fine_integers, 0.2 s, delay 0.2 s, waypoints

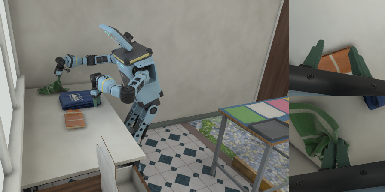R 613 -441 951, 14 -16 -98, 29 95 -11, 4. L 411 217 980, 0 -1 -100, 64 77 0, 50. Base. Camera 805 1793 1769, -41 -82 -40, -90 43 6
61317,-44061,95067,4169,29380,-2058,438,41123,21699,98016,10633,29514,-68,5018,0,0,0

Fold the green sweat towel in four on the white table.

60961,-45820,102420,397,28646,-2930,0,41137,21657,97991,10636,29514,-65,5019,2,-40,0
